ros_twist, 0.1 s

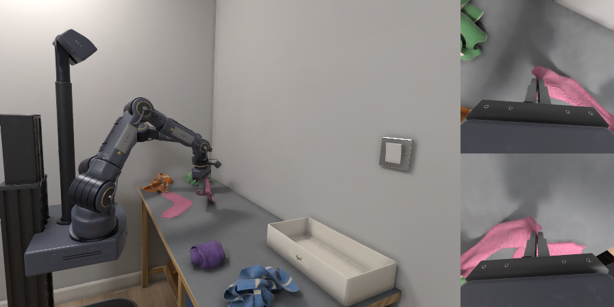R 522 -12 867, 11 10 -99, -71 -69 -15, 3. L 632 282 867, 17 -12 -98, 19 -97 15, 4. Base. Camera 87 -1167 1231, 44 89 -14, 90 -44 4

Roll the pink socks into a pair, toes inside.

right_twist: {linear: {x: -0.048, y: -0.045, z: 0.083}, angular: {x: 0.19, y: -0.17, z: 0.15}}
right_gripper: {position: 0.000}
left_twist: {linear: {x: -0.113, y: -0.021, z: 0.087}, angular: {x: -0.23, y: -0.04, z: 0.16}}
left_gripper: {position: 0.000}
cmd_vel: {linear: {x: 0.000, y: 0.000}, angular: {z: 0.00}}
